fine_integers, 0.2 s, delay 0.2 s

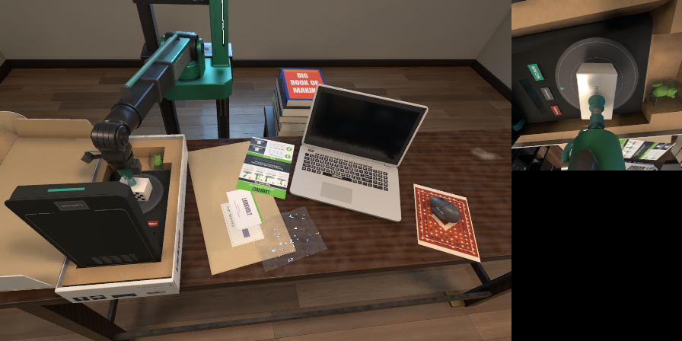R 770 -122 121, 0 0 -100, -100 -8 0, 0. Camera 1308 149 812, -63 12 -77, 11 99 6
76986,-12160,12066,23040,-21352,-27,0

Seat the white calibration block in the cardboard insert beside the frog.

76977,-12161,12026,23056,-21342,-25,0
